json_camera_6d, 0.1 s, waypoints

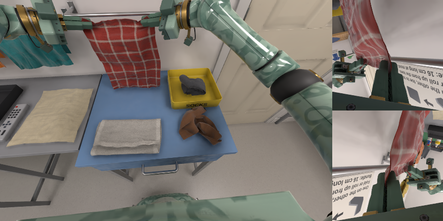R -68 -296 420, -90 -16 40, -22 97 -9, 2. L -258 -285 415, 81 -30 50, -37 -93 5, 2. Base. Head -5 55. Camera 1282, 0 -57 -82
{"right": {"position": [-0.068, -0.296, 0.420], "rotation": [0.379, 0.169, 0.910, -0.218, 0.972, -0.089], "gripper": 0.002}, "left": {"position": [-0.258, -0.285, 0.415], "rotation": [-0.452, 0.229, 0.862, -0.374, -0.926, 0.049], "gripper": 0.002}, "base": [0.000, 0.000, 0.000], "head": [-0.087, 0.961]}

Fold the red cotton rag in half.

{"right": {"position": [-0.065, -0.276, 0.430], "rotation": [0.361, 0.121, 0.925, -0.224, 0.974, -0.040], "gripper": 0.000}, "left": {"position": [-0.258, -0.265, 0.424], "rotation": [-0.441, 0.185, 0.878, -0.377, -0.926, 0.006], "gripper": 0.000}, "base": [0.000, -0.001, 0.001], "head": [-0.087, 0.961]}
